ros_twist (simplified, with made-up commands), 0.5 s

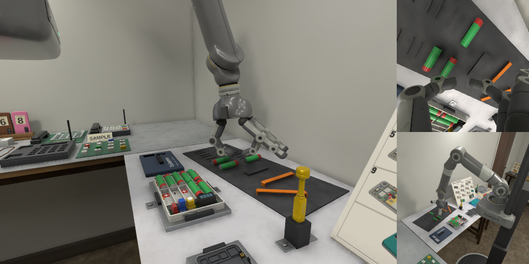R 565 43 55, 8 -13 -99, 54 -82 15, 24, tips 0 -25 158, 30 122 159, 0 23 161, -30 125 157. Camera 184 -407 270, 47 85 -24, 87 -49 -3

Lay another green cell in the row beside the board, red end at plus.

twist: {linear: {x: 0.170, y: 0.071, z: -0.033}, angular: {x: -0.03, y: -0.01, z: -1.04}}
gripper: {position: 0.025}
thumb: {thumb_x: 0.000, thumb_y: 0.000, thumb_z: 0.000}
index: {index_x: 0.000, index_y: 0.000, index_z: 0.000}
middle: {middle_x: 0.000, middle_y: 0.000, middle_z: 0.000}
ring: {ring_x: 0.000, ring_y: 0.000, ring_z: 0.000}
